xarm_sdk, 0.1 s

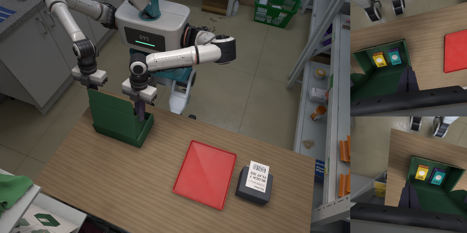R 486 -96 170, 24 0 -97, -8 100 -2, 2. L 487 125 171, 24 0 -97, 8 100 2, 2. Base. Camera 933 464 1004, -50 -20 -84, -36 93 -1
right.set_servo_cartesian([486.2, -95.6, 170.4, -178.9, 13.6, -175.4])
right.set_gripper_position(13)
left.set_servo_cartesian([486.9, 125.2, 170.5, 178.9, 13.7, 174.9])
left.set_gripper_position(13)
base.move(0.0, 0.0, 0.0)

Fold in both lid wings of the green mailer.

right.set_servo_cartesian([475.4, -91.0, 161.0, -180.3, 20.4, -182.4])
right.set_gripper_position(22)
left.set_servo_cartesian([475.7, 120.6, 162.1, 180.9, 20.5, 182.5])
left.set_gripper_position(22)
